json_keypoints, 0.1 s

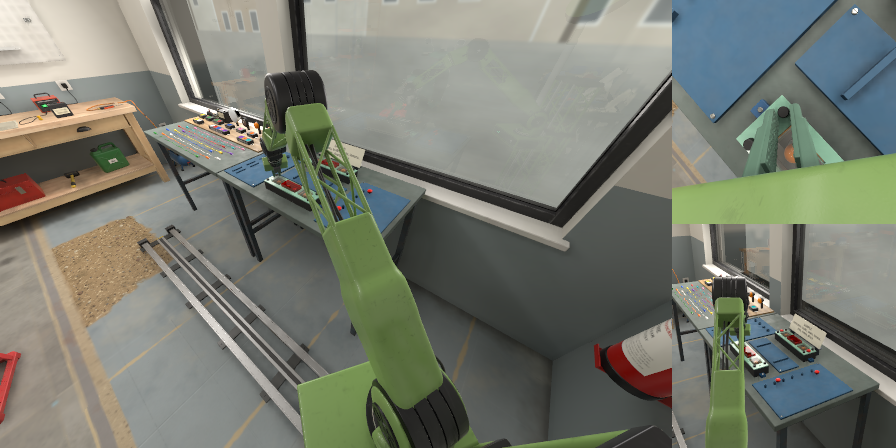R 1115 182 873, 50 4 -87, 10 -100 1, 17. Base. Head -16 42. Camera 20 172 1474, 71 -20 -67, -28 -96 0
{"arm": {"points": [1055.0, 177.2, 976.6, 1112.8, 200.7, 872.5, 1116.4, 164.2, 872.7]}, "base": [0.0, 0.0, 0.000], "head": [-0.279, 0.735]}

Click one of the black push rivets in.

{"arm": {"points": [1055.5, 177.1, 982.5, 1112.9, 200.7, 878.2, 1116.4, 164.1, 878.3]}, "base": [0.1, 0.1, 0.000]}
